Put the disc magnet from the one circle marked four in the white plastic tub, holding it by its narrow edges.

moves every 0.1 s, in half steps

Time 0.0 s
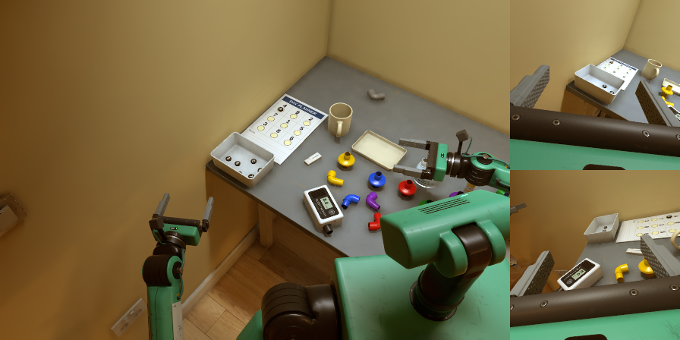C551 R587749461406507532533514593110e716736392 L446742423519508598598494482110e445787291

R500498497 L500498497
R500492497 L500494497
R501480499e499482501 L501480499e499482501
R501464499e499466501 L501462499e499464501
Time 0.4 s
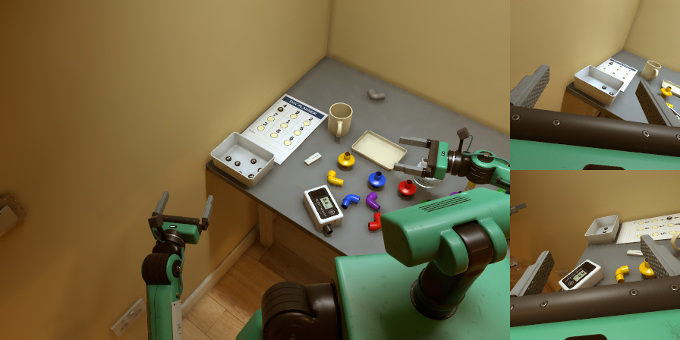C551 R587746461406507532533514593110e716734392 L446739424519508598598494482110e445786292

R501450499e499454501 L500450497e497454503
R500448497e500452503 L500448497e496454504
R500452497e499454501 L500452497e497456503
R500456497e499458501 L501456499e499458501
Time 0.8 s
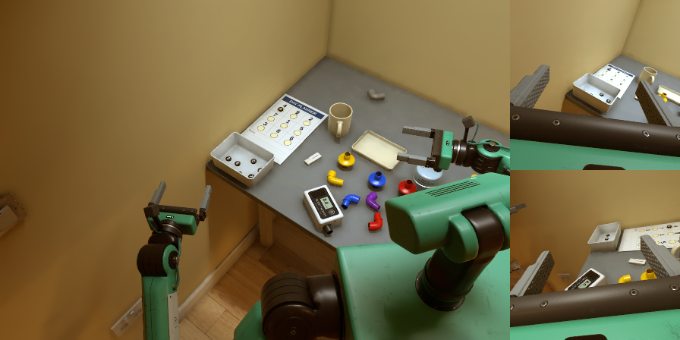C551 R587735461406507532533514593110e716724392 L446729423519508598598494482110e444776292

R501458499e499460501 L501460499e500458500
R501468499e497468500 L500468497e506462497
Re497484500 Le506478497
hold
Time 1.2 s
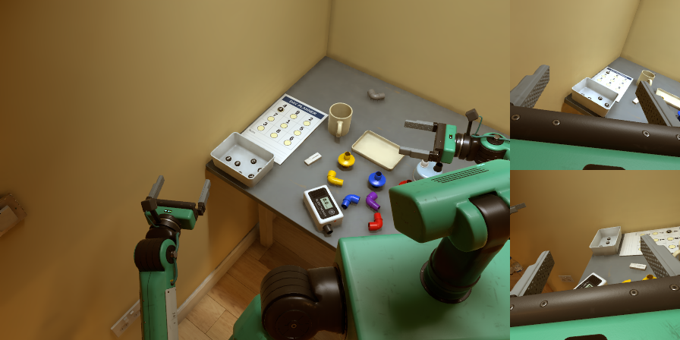C551 R587731461406507532533514593110e716717391 L447724423519508598598494482110e445768291

hold
hold
R500496497
B501500501
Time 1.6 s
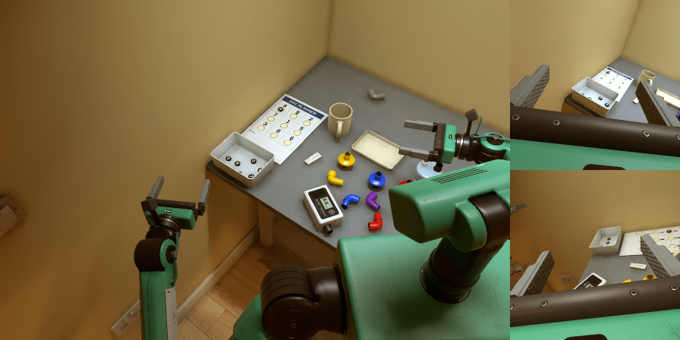C551 R587730461406507532533514593110e716717392 L446724423519508598598494482110e445769291

B505500507
B513501519
B523502534
B532503546
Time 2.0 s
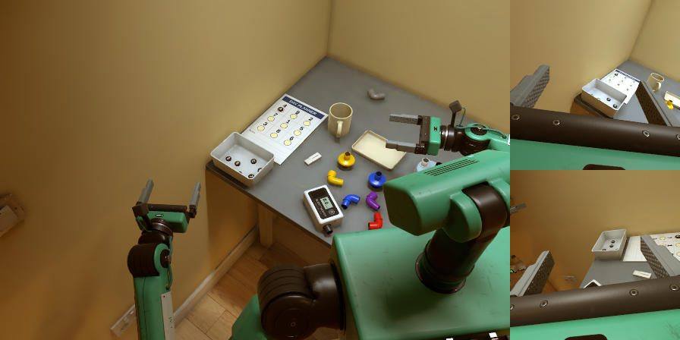C551 R575730469403507525526514596110e711717405 L438723420511507599599494489110e446769290

B539504556
B544505565
B548506571
B550506573
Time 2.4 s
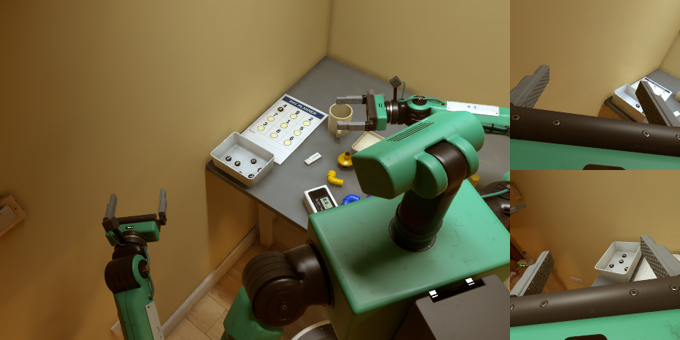C551 R541730487400507505506514599110e688717449 L416723412491508599599494509110e450769285

B549506572
L500498497 B547506569
B543505564
B537504556
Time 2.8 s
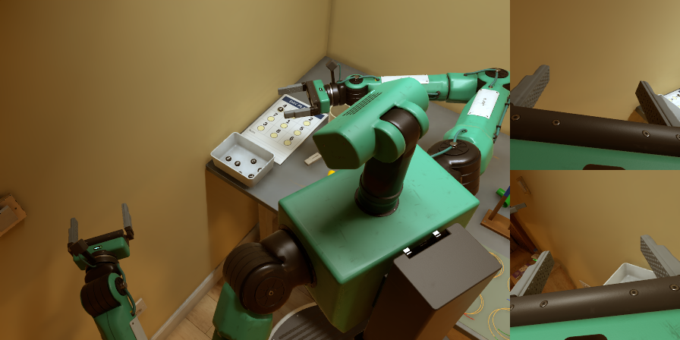C551 R503731497401507485486514598110e654717491 L396724399471508595595494529110e456769281

B530503544
B522502531
B512501518
hold
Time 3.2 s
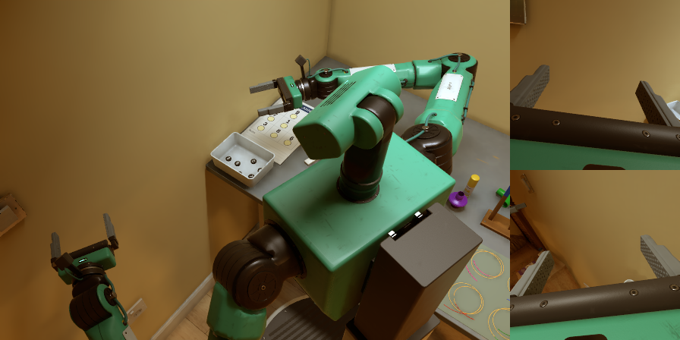C551 R487731499403507477478514596110e634717509 L389724392464508593593494537110e459769279

hold
hold
hold
hold
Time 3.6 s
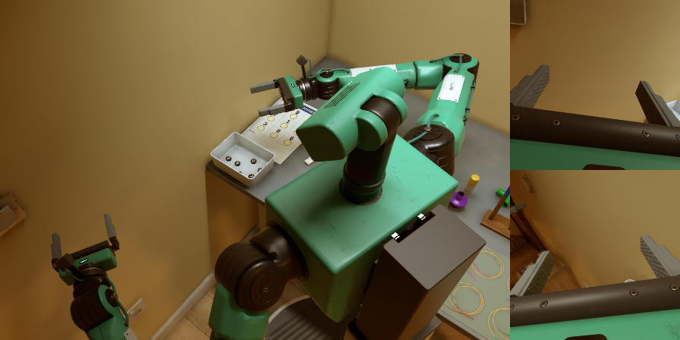C551 R488730499403507477478514597110e634717509 L389724392464508593593494537110e458769279

hold
hold
hold
hold
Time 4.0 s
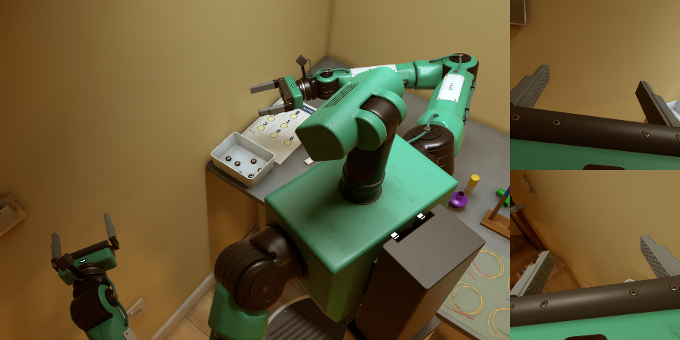C551 R488730499403507477478514597110e634717509 L389723392464508593593494537110e458769279

hold
R505510511500504497497
R511524526499510496491
R515536541497516491500
R517544550499522487483
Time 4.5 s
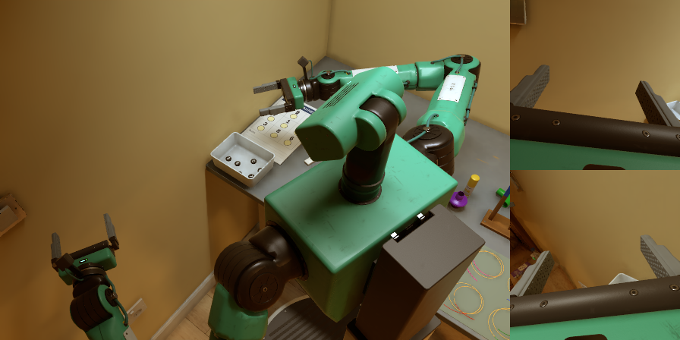C551 R489734503402509482483515597110e636717508 L389724392464508593593494537110e458769279

R520546556499526484500
R521546557496528484492
R521544554495530483500
R521542551496530482492
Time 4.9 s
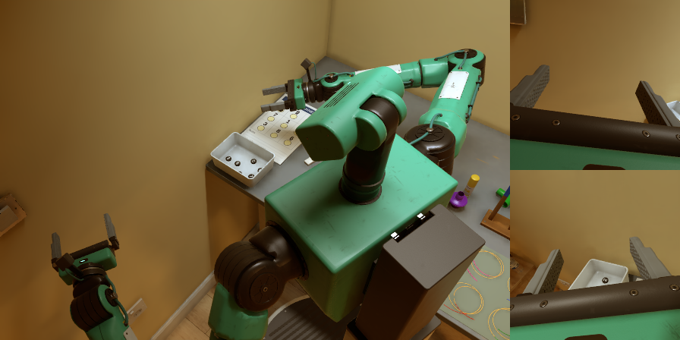C551 R493746517403522503508519598085e637712508 L389723392464508593593494537110e458769279

R521540549496530482500
R520538547498530483492
R519536546498530483500
R520538544496530482492
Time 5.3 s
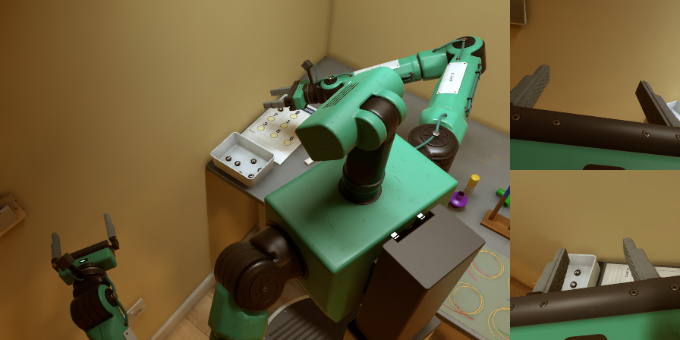C551 R497754526408533522529519594069e635703510 L389724392464508593593494537110e458769279

R520538544496530482500
R520538544496530482492
R522538543496530482500
R522538543498530483492
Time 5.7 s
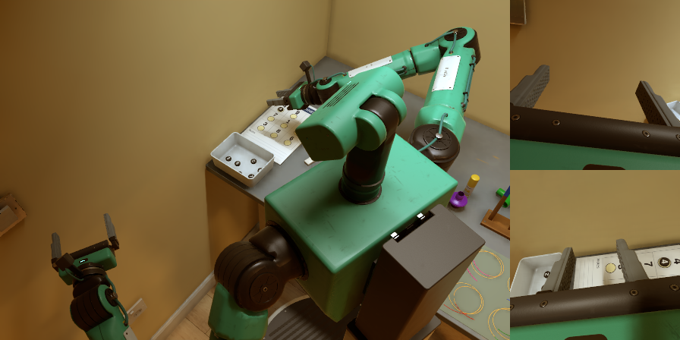C551 R502763538423548542554515583053e629698512 L389723392464508593593494537110e458769279

R522540546498530483500
R522542546496530482500
R523546547496530482500
R521550549498530483500
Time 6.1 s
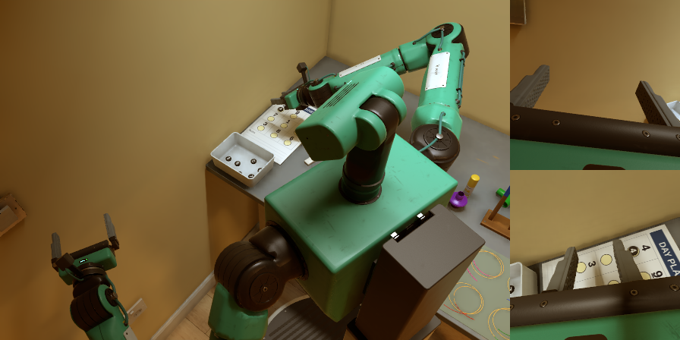C551 R506773549441558556573508568045e621697515 L389723392464508593593494537110e458769279

R521556551498528483500
R519558551496526484500
R513554543497518489500
R508548534500510494500
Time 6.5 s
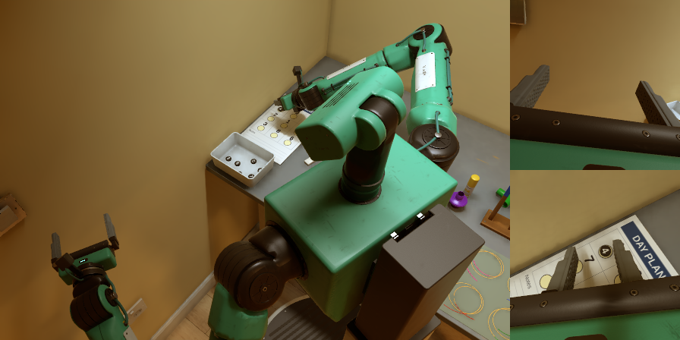C551 R510786560459565564584501554045e611700518 L389724392464508593593494537110e458769279

R505536526
R501522516
R501510507
hold
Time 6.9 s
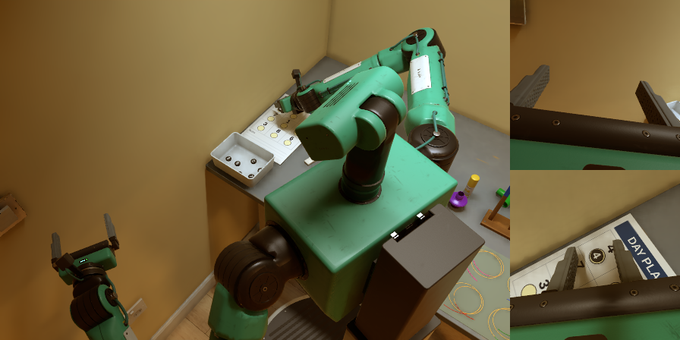C551 R510792564460565565585500552045e609703519 L389723392464508593593494537110e458769279

hold
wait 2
R501496499
R503496497
hold
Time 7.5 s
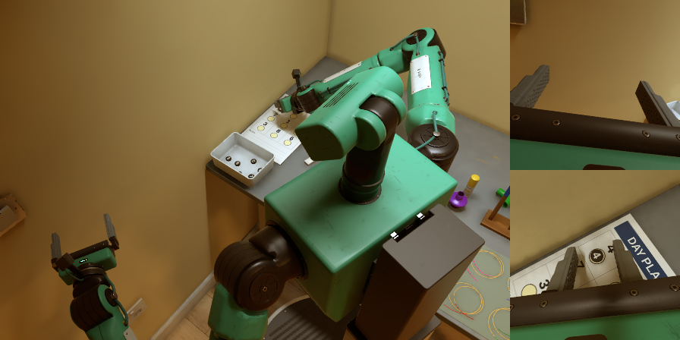C551 R510792564460565565585500552045e609703519 L389724392464508593593494537110e458769279

hold
hold
R497506503
R494516506
R496524507
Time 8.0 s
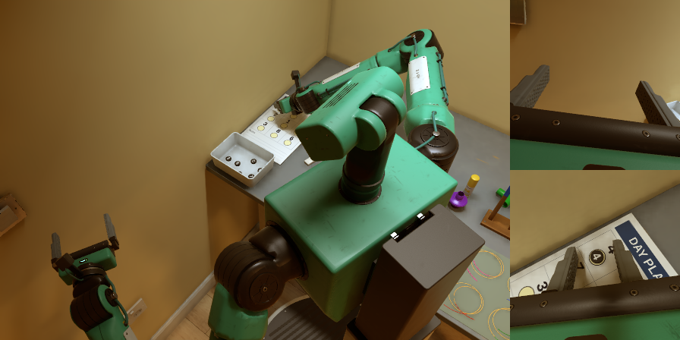C551 R509794565460565565585500552045e608704519 L389724392464508593593494537110e458769279

R496526507
R496522504
R499516501
R500510503
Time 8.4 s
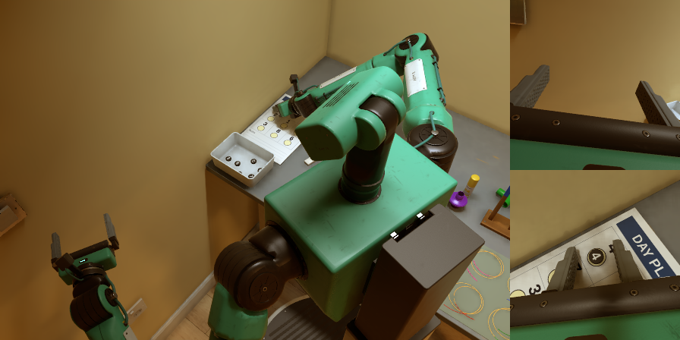C551 R508799566460565565585500552045e605708519 L389724392464508593593494537110e458769279

R500508503
hold
hold
R500498497500500500460
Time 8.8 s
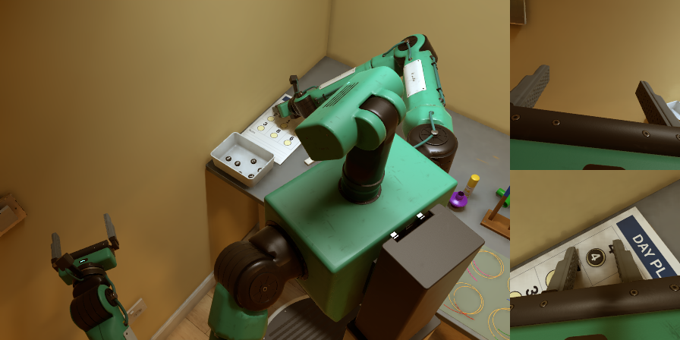C551 R508800566460565565585500552045e605709519 L389724392464508593593494537110e458769279

R501498499500500500460
R501498499500500500460
hold
hold
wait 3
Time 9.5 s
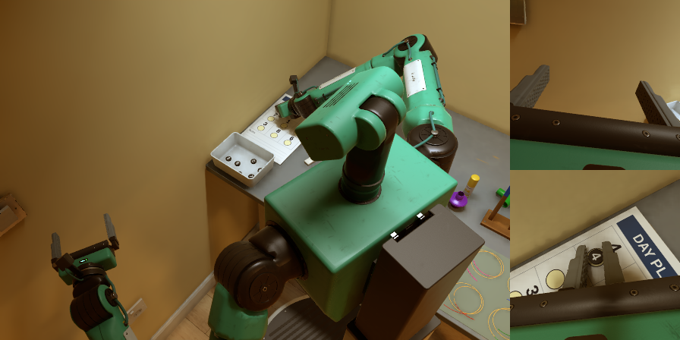C551 R508800566460565565585500552019e604709519 L389724392464508593593494537110e458769279

R500482497
R499464493
R499444484497496497500
R498430474494492494500e523458498
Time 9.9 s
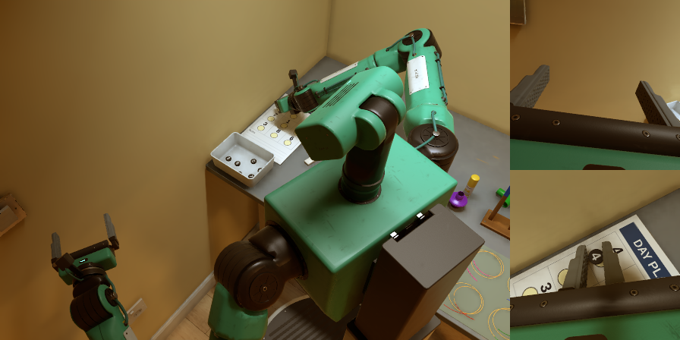C551 R508791564460566563584499554019e606704519 L389723392464508593593494537110e458769279

R495420460493486493500e530454494
R491418447490480493500e528446492
R489424436488478490500e523450492
R489432425486478488500e520462492
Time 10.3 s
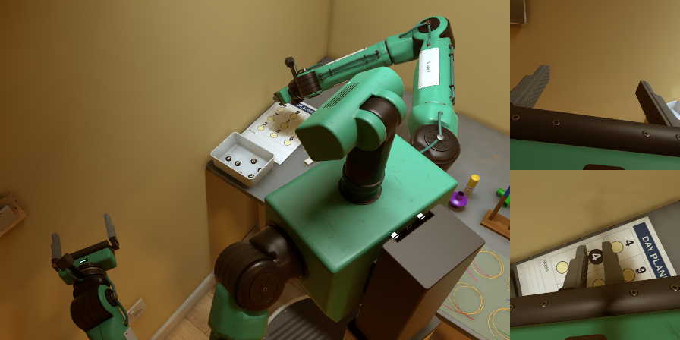C551 R506775552457574552576498565019e613694518 L389723392464508593593494537110e458769279

R488440418486476488500
R487450411486476488500
R485464403489476488500
R485476401490478490500
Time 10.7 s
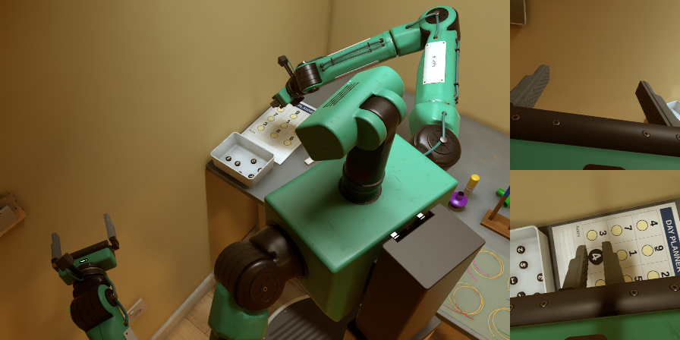C551 R503765532456581538563498578019e614685516 L389724392464508593593494537110e459768279

R488490412490484493500
R492502428492488494500
R496508449496492496500
R497508467497496497500
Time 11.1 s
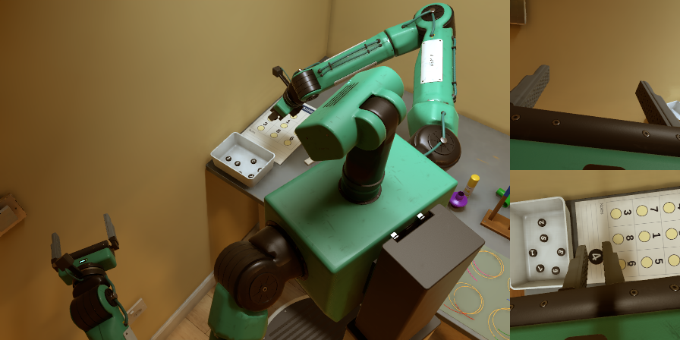C551 R501765518456585530556500583019e611683517 L389724392464508593593494537110e458768279

R499506484
hold
hold
hold
R489498491500498500500
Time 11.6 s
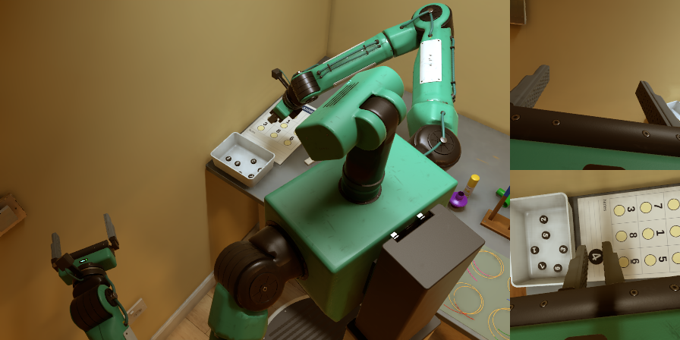C551 R501766517457585530556500583019e610683517 L389723392464508593593494537110e459768279

R472502482499496499500
R455508471499494496500e436490508
R444514462497490494500
R437524457495488491500
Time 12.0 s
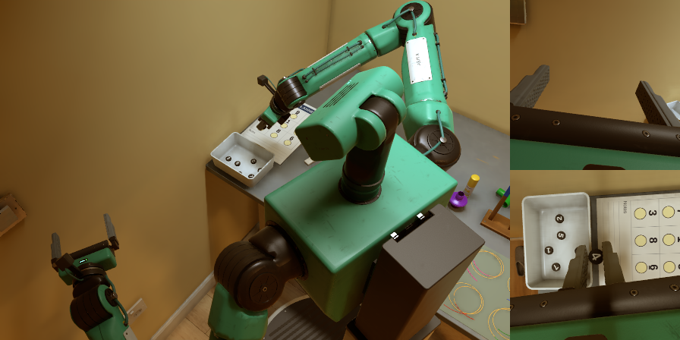C551 R490769510458587525551499586019e598682519 L389724392464508593593494537110e458768279

R439536456495486491500
R446550461496486493500
R457564466494490494500
R468574478497494497500
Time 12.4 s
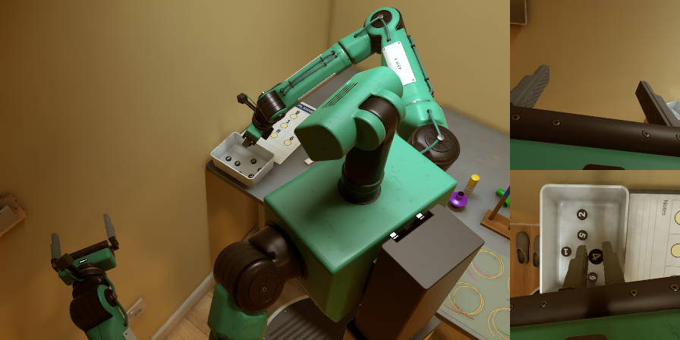C551 R479782502462591518543500590019e580687519 L389724392464508593593494537110e458768279

R479578487
R487574493
R493562496
R499546499
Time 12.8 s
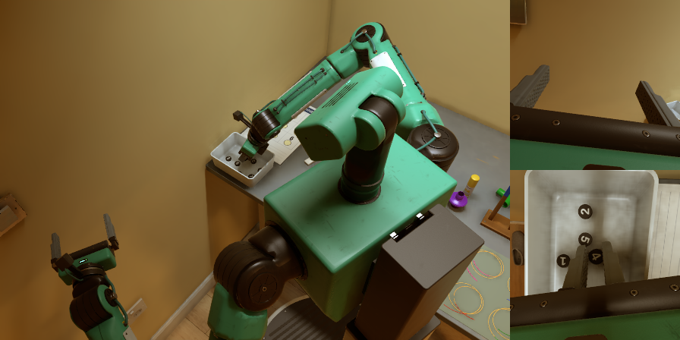C551 R475797501462590518543500590019e572698519 L389724392464508593593494537110e459768279

R501530499
R501520501
R501514501
hold
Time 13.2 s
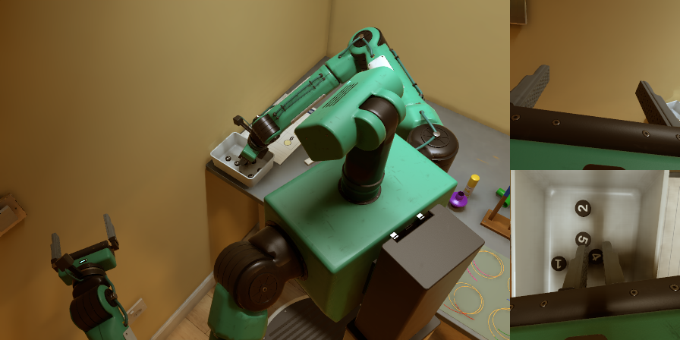C551 R475801501461590518543500590019e571702519 L389724392464508593593494537110e459768279

hold
hold
R503498500
hold
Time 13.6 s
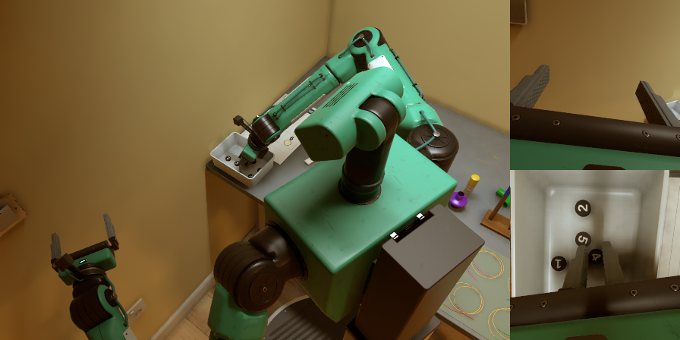C551 R475801501461590518543500590019e571702519 L389724392464508593593494537110e459768279

hold
hold
R503498500500500500510
hold
hold
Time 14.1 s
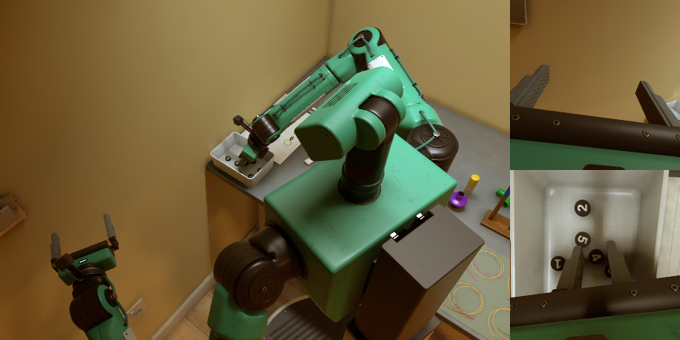C551 R475801501461590518543500590029e571702519 L389724392464508593593494537110e459768279

R501498499
R501492499
R501478499
R503456497
R506432497
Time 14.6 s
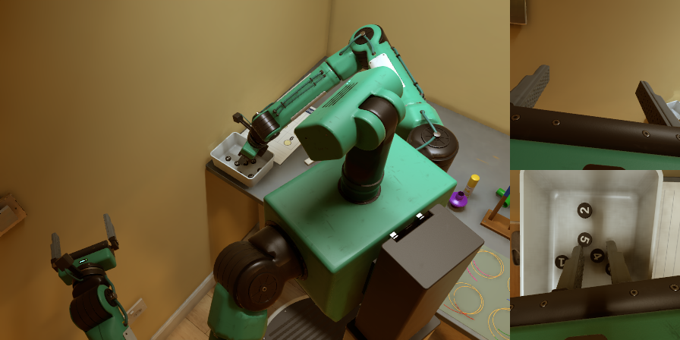C551 R475796501461590518543500590029e572699519 L389724392464508593593494537110e459768279

R509412497500500503511
R513402493504500510500
R519406491508500517527
R526418489512500524500
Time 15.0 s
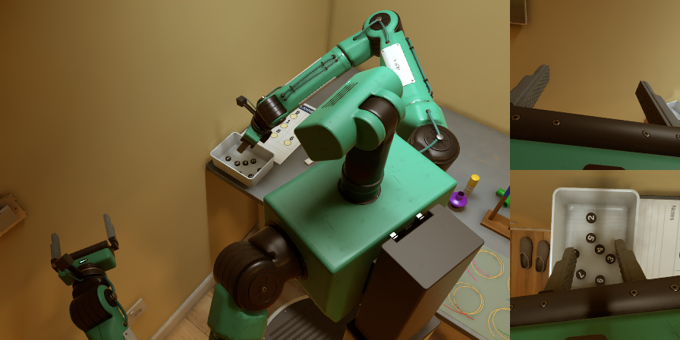C551 R478776500455587521543500590060e581688520 L389724392464508593593494537110e459768279

R530434488513500529510
R533448485513500529500
R534460484511500523500
R529474487508500514500
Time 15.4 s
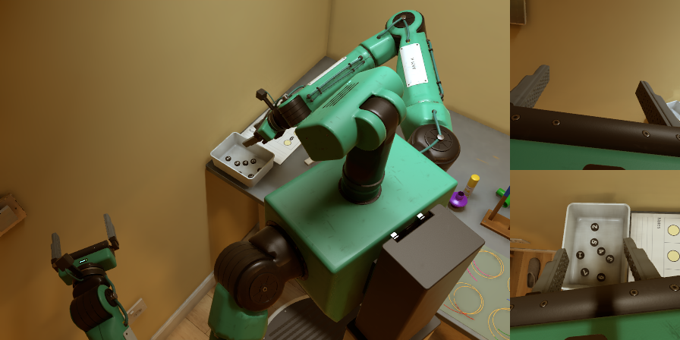C551 R484764497439574529543500590070e596690520 L389724392464508593593494537110e459768279

R520484489504500507500
R510494493501500504500
R504498499
hold
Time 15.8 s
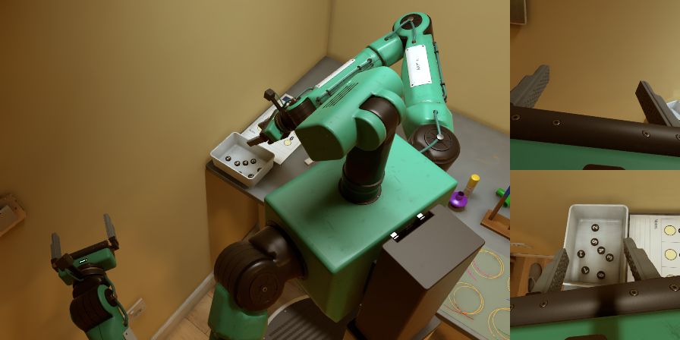C551 R487762495436571530543500590070e599691520 L389724392464508593593494537110e458768279

hold
hold
hold
hold
R503500500
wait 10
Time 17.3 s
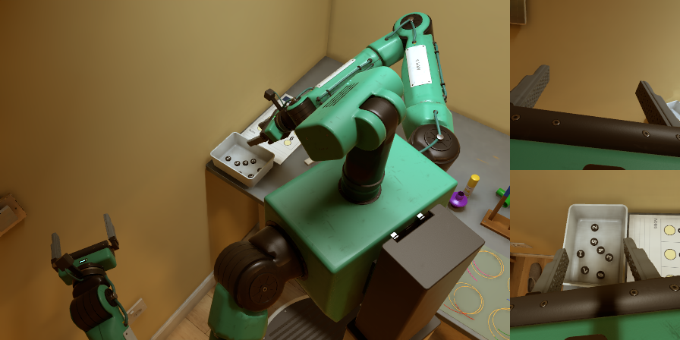C551 R487762496436571530543500590070e600692520 L389724392464508593593494537110e458768279

hold
hold
hold
hold
